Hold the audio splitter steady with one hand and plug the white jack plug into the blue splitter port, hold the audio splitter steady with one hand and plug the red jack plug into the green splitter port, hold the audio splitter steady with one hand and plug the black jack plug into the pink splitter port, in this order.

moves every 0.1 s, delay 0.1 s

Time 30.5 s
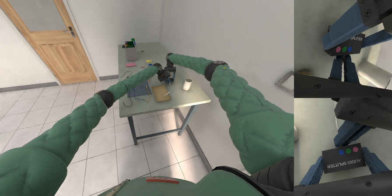C546 R556648454499582443400500502079e596570368 L556647447564576511577436498006e435604346

R499498498500500500500 L498498499500500500510
L499498499500500500508
R500497498
hold
hold
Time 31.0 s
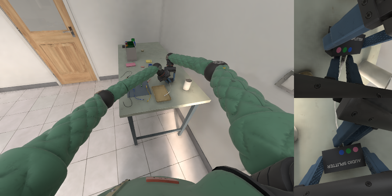C546 R556647454499582443400500502079e596570367 L556647447564576511577436498014e435604346

hold
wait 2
L499497498
L496494498
L493489497500500501503
L488481494500500502500
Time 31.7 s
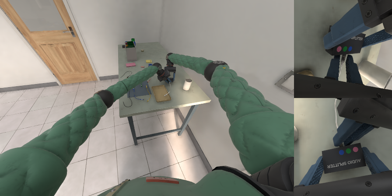C546 R556647454499582443400500502079e596570367 L555647447564576511577436498014e435604346

L485473490499500505507e493483507
L483467485495496512500
L484464480489490518503
L478474482483479517500
L471486487480469512500
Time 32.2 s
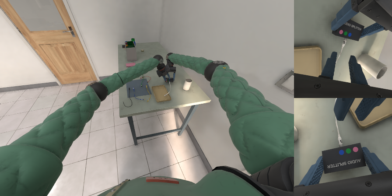C546 R556647454499582443400500502079e596570367 L548632440548588508587452513027e428593350

R499499498 L464497491479462509500e494492502
L462498492479458508504e492493501
L462498492481456508500e491495500
R500497498 L464498492482456509503
L467498497484456509500
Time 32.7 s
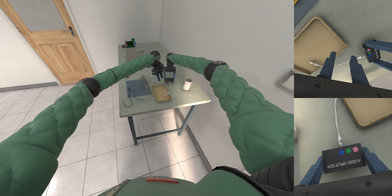C546 R556647454499582443400500502079e596570367 L528631436528596501550484585034e418586350

L469498504485454510500
L473499515487455511500e520490505
L477499524489455511504e531486508
L480498528491455511500e539486509
L479499530492453512500e545486508
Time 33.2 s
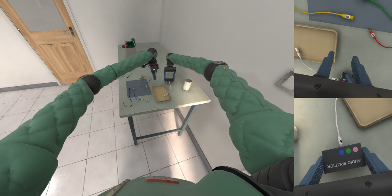C546 R556648454499582443400500502079e596570368 L516631443513599495480507598038e420582352

L479501530494453513500e551485507
L480505529496455513503e557486505
L484516522498464511500
L487524516499472509500
L491522508500484506500
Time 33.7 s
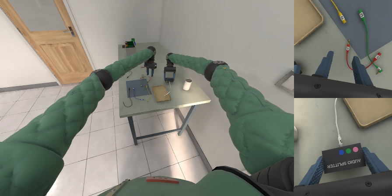C546 R556648454499582443400500502079e596570367 L506638459496599489415503552041e442576354

L496513502501493503500
L498505498
hold
hold
R499498498
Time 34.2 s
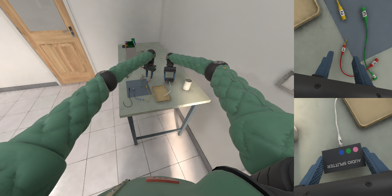C546 R556647454499582443400500502079e596570367 L505642460494599489412500547041e444577354

hold
hold
L499499498
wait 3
L497506495500502500489
L495514492500504500480
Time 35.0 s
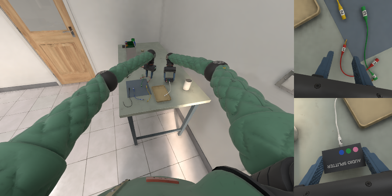C546 R556648454499582443400500502079e596570367 L505642460494599489412500547041e445577354

L494517492500504500500
L496514494500503499500
L499512495
L499512496
L499509497
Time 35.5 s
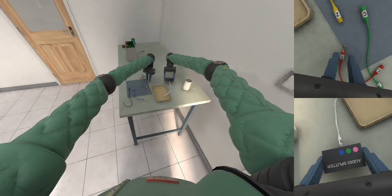C546 R556648454499582443400500502079e596570367 L503651457494599489414501552021e442583353

L499506498
L499501498
L499501498500500500479
hold
hold
